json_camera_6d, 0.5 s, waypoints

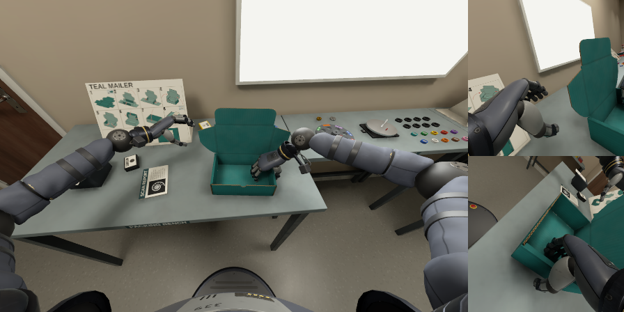R 133 91 646, 6 66 75, -100 6 3, 62, tips 15 8 124, 21 85 126, 4 85 125, -12 86 121, -27 88 109. L -184 -88 624, 67 29 69, -33 94 -7, 68, tips 15 -5 124, 21 -88 125, 4 -88 125, -13 -88 122, -28 -90 109. Base. Head 0 48. Camera 1410, 0 -67 -74
{"right": {"position": [0.133, 0.091, 0.646], "rotation": [0.022, 0.747, -0.664, -0.998, 0.060, 0.034], "gripper": 0.062, "thumb": [0.015, 0.008, 0.124], "index": [0.021, 0.085, 0.126], "middle": [0.004, 0.085, 0.125], "ring": [-0.012, 0.086, 0.121], "little": [-0.027, 0.088, 0.109]}, "left": {"position": [-0.184, -0.088, 0.624], "rotation": [0.668, 0.184, -0.721, -0.333, 0.940, -0.069], "gripper": 0.068, "thumb": [0.015, -0.005, 0.124], "index": [0.021, -0.088, 0.125], "middle": [0.004, -0.088, 0.125], "ring": [-0.013, -0.088, 0.122], "little": [-0.028, -0.090, 0.109]}, "base": [0.000, 0.000, 0.000], "head": [-0.002, 0.836]}

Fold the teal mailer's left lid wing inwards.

{"right": {"position": [0.139, 0.102, 0.655], "rotation": [0.028, 0.740, -0.672, -0.994, 0.090, 0.058], "gripper": 0.061, "thumb": [0.015, 0.008, 0.124], "index": [0.021, 0.083, 0.126], "middle": [0.004, 0.085, 0.126], "ring": [-0.012, 0.086, 0.121], "little": [-0.027, 0.088, 0.109]}, "left": {"position": [-0.129, -0.105, 0.637], "rotation": [0.692, 0.143, -0.707, -0.271, 0.960, -0.071], "gripper": 0.068, "thumb": [0.015, -0.005, 0.124], "index": [0.021, -0.087, 0.125], "middle": [0.004, -0.088, 0.125], "ring": [-0.012, -0.088, 0.121], "little": [-0.027, -0.091, 0.109]}, "base": [0.000, 0.000, 0.000], "head": [-0.001, 0.835]}
